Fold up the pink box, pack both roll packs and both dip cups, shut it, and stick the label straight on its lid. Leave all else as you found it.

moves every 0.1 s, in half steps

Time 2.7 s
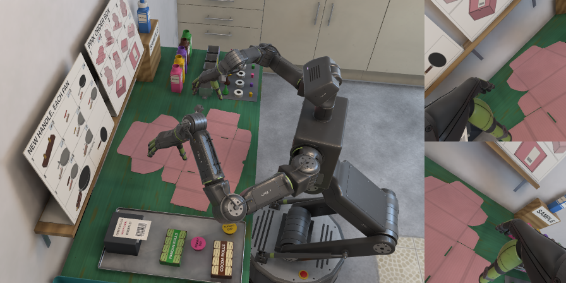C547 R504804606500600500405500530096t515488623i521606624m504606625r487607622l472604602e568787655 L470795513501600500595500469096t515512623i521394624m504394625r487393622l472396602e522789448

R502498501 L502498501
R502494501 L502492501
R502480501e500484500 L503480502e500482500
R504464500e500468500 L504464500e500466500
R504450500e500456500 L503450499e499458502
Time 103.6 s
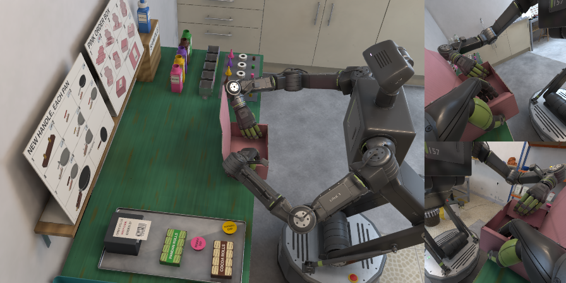C547 R558835580547588491512484402009t516533625i521557626m504557625r487552622l471555609e599804632 L552829527536592512482519404040t516478624i521425625m504422625r488422621l473425609e582806451

Ri500499500m500501500 L503508495499508487500t500495499i500505499r500501500l500503500
Rt499503499 L503508495499510487500m500503500r500501500
L503510492498510489500t500497500i500504500m500503500l500502500
L503510492498510489500i500504500l500502500
L502512494498512489500t500497500i500505500m500503500r500501500l500502500
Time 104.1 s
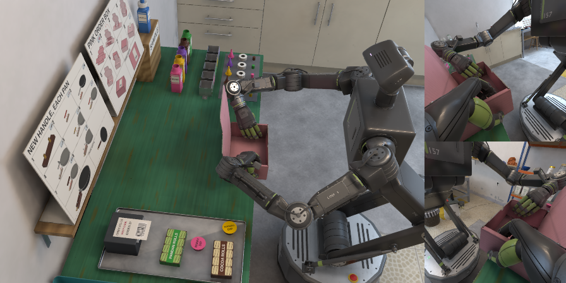C547 R558835580547588491512484402010t516532625i521557626m504558625r487552622l471555609e599804632 L553831525547588507476521405032t516473623i520427625m504426625r488424622l473429609e580807455

L500516496497512491500t500495499i500506499m500504499l500502500
L501510498496508495500t500494499i500507499r500501500l500502500
Lt500494499i500508499m500503499r500501500l500503500
L502502501t500495499m500503500r500501500
Lt500495499i500509499m500504500r500502500
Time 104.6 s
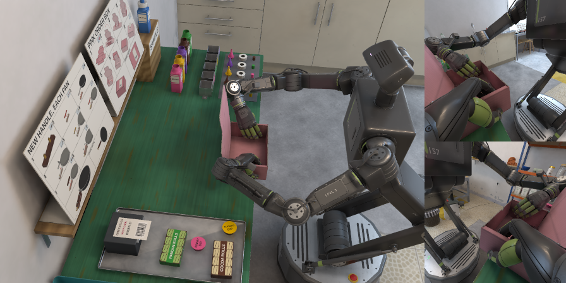C547 R558835580547588491511484402010t516532625i521557626m504558625r487552622l471555609e599804632 L553833524552586503471521407022t516466622i520429625m504430625r488425622l472432609e579806459

R502498501500500500500 L502498501500500500500t500494498i500510498m500504499l500502500
Lt500493498i500511498m500505499r500502500
R502500501i500499499 Lt501491497i500511498r500502500l500502500
Rl501499500 Lt501489497i500511498m500504499r500502500
Lt501488496i500512497m500504499r500502500l500501500
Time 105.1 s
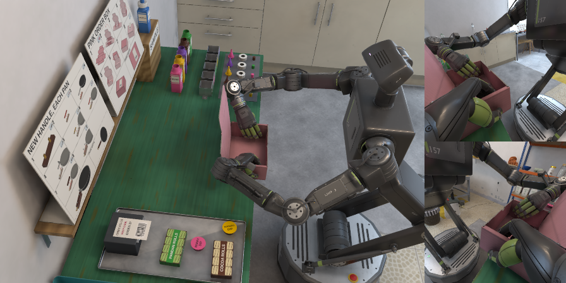C547 R558835580546588492512485402010t516533625i521558626m504558625r487552622l472555609e599804632 L553833524552585503471521407019t516466622i520431625m504432625r488428621l472434609e579806459

L503500499t501487496i500513497m500505499r500502500l500501500
R503506499497504493500 L504500498498502499500t501485495i500514497m500506499r500502500l500501500
R506514502496508488500 L504500493t501484494r500503499
R506518502499508487500t500503499i500498499 L504502493498502499500i500515496m501506498
R505520503499506490500 L503502495498502499500t502484493i500517495m501507497r500502500
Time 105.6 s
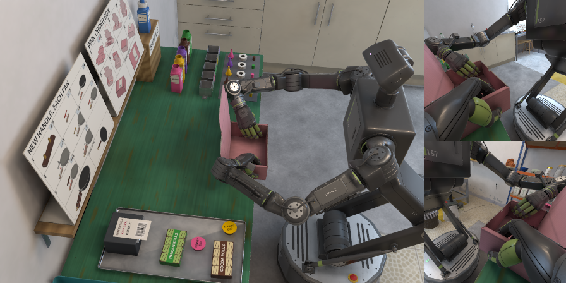C547 R558835580548587490510483402011t515532625i521557625m504558625r487552622l472554609e599804632 L553833524552585503471521407018t515464622i520430626m503431626r488432621l472436609e579806459

Rt500506499i500498500m500499500 Lt502483493m501508497
R507518504t500507499i500497500 Lt502482493i500518495r500502500
Rt500509498 Lr500502500
Rt500507498 Lt503480491i500519494m500509497r500503499
Rt500505498i499499499 Li502507501m500508501r499510499l503513497
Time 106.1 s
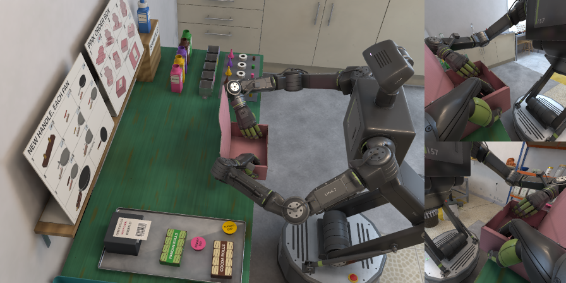C547 R558835580547588490510483402008t516533625i521556626m504557625r487552622l472554609e599805632 L553833524553585503471521407018t516464622i520431626m504432625r488434621l473436609e579806459

Rt500504499 Lt502480492m500510500r500512496
Li502508500m500510499l503512496
Rt500504499i500499500 Lr501509496l503512496
Rt500503499m500501500 Lt502479491i500508499m501507498r501507498l504512495
Ll504511495
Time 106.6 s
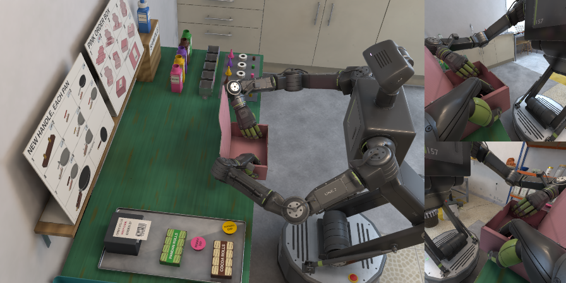C547 R558835580547588490510483402010t516532625i521556625m504558625r487552622l472554609e599805632 L553832523553585502469521407014t515463622i522433627m504436626r487440620l473445608e578806460

Lr500504499l504510495
hold
Rt500505499
Rm500499500
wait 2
L501496498
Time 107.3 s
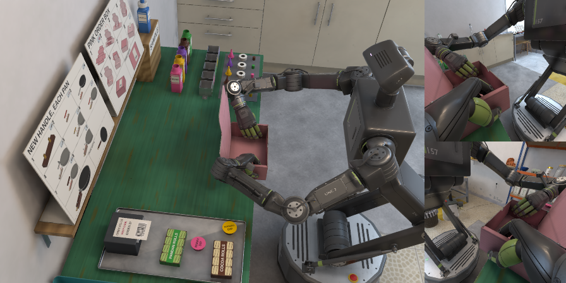C547 R558835580547588490510483402009t516532625i521556625m504558625r487552622l472554609e599805632 L553833523553585502469521407013t515463622i522433628m504437626r487441620l473446607e578806460

Rt499504499 L501492498
Rm500501500
hold
Rt500503500 Li500506499m500505499
Lm500506500
Li499503499m500507500r502511496l504508496
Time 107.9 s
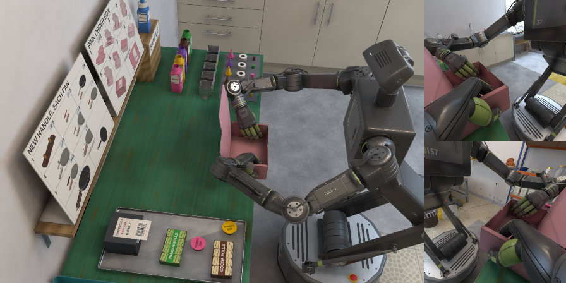C547 R558835580547588490510483402010t516532625i521556625m504558625r487552622l472554609e599805632 L554832523553585501469521407012t515462622i522434628m504438627r487441620l473447607e578806460

Li499513497m501514493r502513493l505510495
Lm501514492
Lt503480491m501511493r501509495
Lt502482492m500506497r501506497l504506496
Ri501500500 Ll504507495
Lt501482492m500505497l504508495
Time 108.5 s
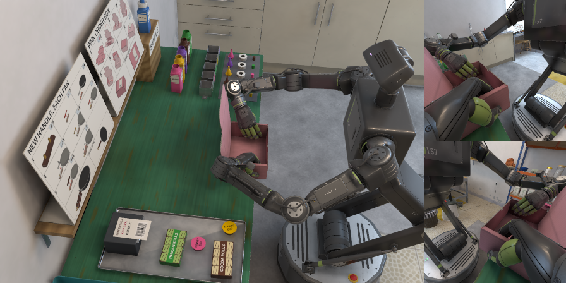C547 R558835580547588490510483402010t516532625i522557626m504558625r487552622l472554609e599805632 L554832523552585501468520407005t516461622i522439627m504444624r489449616l476453604e578806459

Lm500506497
Ri499500500
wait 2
L501508498
L503518499
L504526500
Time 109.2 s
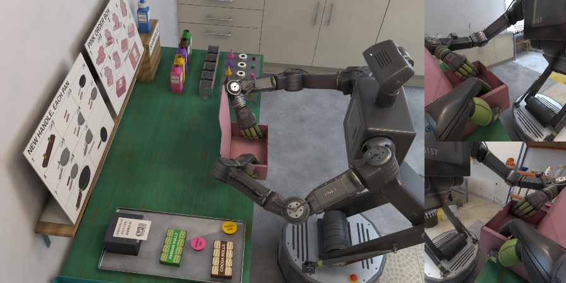C547 R558835580547588490510483402011t516532625i521557626m504558625r487552622l472554609e599805632 L553833523552585502468521408004t516461622i522440627m504444624r489449616l476453604e578806460

L506528502
L506528502m501508496
Lm501509495
Lm501510494
Li499508498
Lt499486494i499506498m500507496r500504498l502504498
L506528499t500495498i500502499m500502499r500501499l501502499
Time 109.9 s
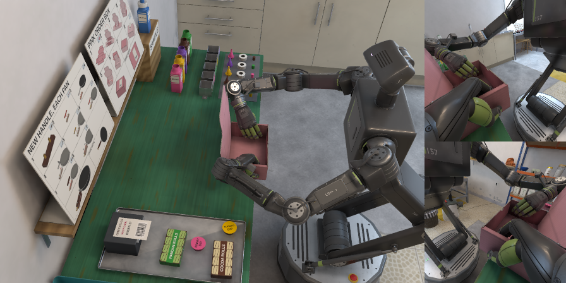C547 R558835580547588490510483402011t516532625i521557626m504558625r487552622l472554609e599805632 L553834524551586503468521408004t518462621i521441627m505446623r489450616l477454604e579807459

L506530499t500501500i500498500m500499500r500499500l500499500
L506532499t499502500i500496500m500497500r500497501l499498500
L506532499i500497500l499498500
L506532499r500498500
L507534497t499500500r500501500
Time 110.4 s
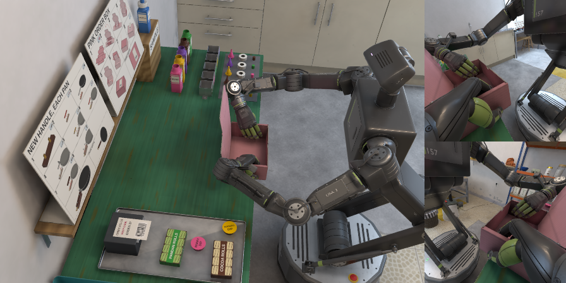C547 R559835580547587490510483402011t515532625i521557626m504558625r487552622l472554609e599805632 L553835524547588503468521407010t518465622i522437626m504443623r489447616l476452604e579807459

hold
L508532498r500501500
hold
hold
Lt497505503i499506499m500500503r499494505l497489505
Rr500501500l500502500 Lt498497501i499508498m500497502r499496505l497491505
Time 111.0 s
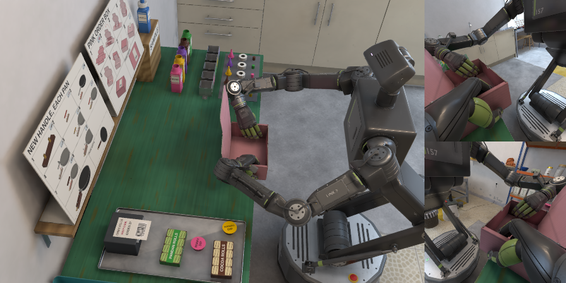C547 R559835580548587490510483402011t515532625i521557626m504558625r487552622l472554609e599805632 L553835524546589504468520407011t517466622i521438626m504442623r489447617l475449605e579807458

Rt500504499m500499500r500504500l500504500 Lt500483495i499514495m500501500r499495504l498491504
Rr500505500l501506500 Lt503468486i499519492m500507496r499503501l500501501
Rt500505499i501500500 Lt502476490i499515494m500506497
Rt500506499 Lt502476490i499515494m500504499
Rt500507499 L508528498t502478491
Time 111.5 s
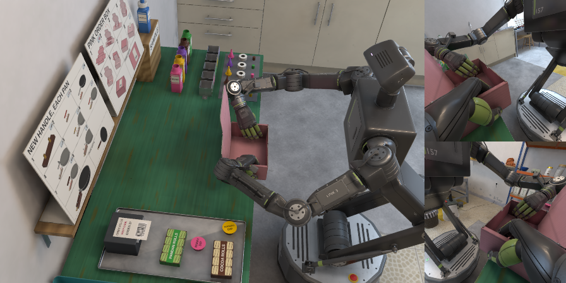C547 R559835580548587490510483402010t515532625i521557626m504558625r487557622l472559609e599805632 L553835524546589503468520407004t516463623i521442625m504445623r487446621l472444609e580807458

R503512502t500507498 L507520500t502479491i500514495m500502500
R502506501t500508498 L504510500t501481492i500513495
R502500501t500509497i499500499 L504502500t501484494i499512496m500501500
R498494499 L497494501t501486495i499511496m500500499
R479496496t500510497 L478496498t501488496i499509497m500499500
